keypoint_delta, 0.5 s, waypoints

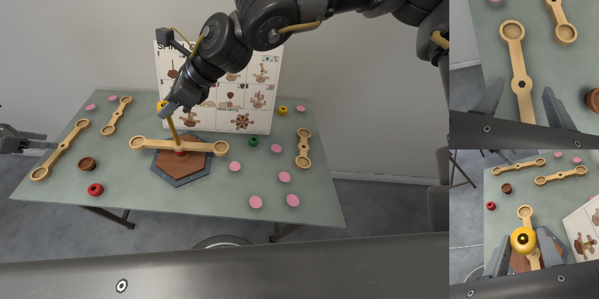R -144 293 329, -71 71 6, 8 0 100, 38. L -596 466 356, 30 82 49, 86 0 -52, 58. Base. Head -4 55. Camera 1269, 0 82 57, 100 0 0

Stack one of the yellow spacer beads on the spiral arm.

R500593500504500539497500462 L502508503 B500500500 E501500
